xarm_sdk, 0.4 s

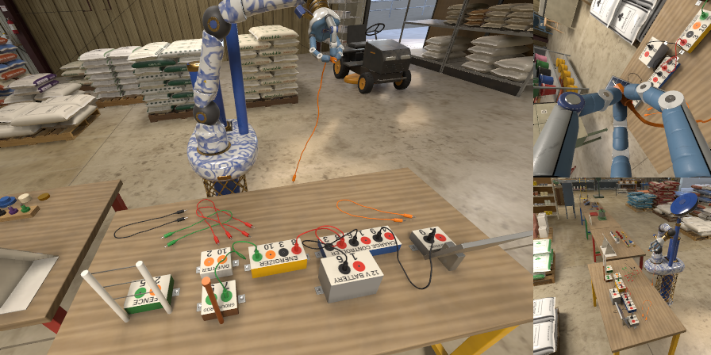R 378 412 579, 80 0 -60, -60 0 -80, 7, tips 0 -9 144, 12 4 145, -12 4 145. Base. Camera 1080 132 714, -80 8 -60, 15 99 -6
arm.set_servo_cartesian([378.0, 412.0, 579.0, -127.1, 0.0, -89.8])
arm.set_gripper_position(44)
arm.move_thumb(0.0, -9.2, 143.6)
arm.move_index(12.2, 4.2, 145.0)
arm.move_middle(-12.4, 4.0, 145.1)
base.move(0.0, 0.0, 0.0)

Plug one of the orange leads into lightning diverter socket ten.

arm.set_servo_cartesian([409.8, 358.6, 574.6, -127.0, 0.0, -93.9])
arm.set_gripper_position(0)
arm.move_thumb(0.0, -7.7, 142.4)
arm.move_index(0.2, 3.2, 140.0)
arm.move_middle(-1.4, 3.0, 140.1)
base.move(0.1, 0.0, 0.0)
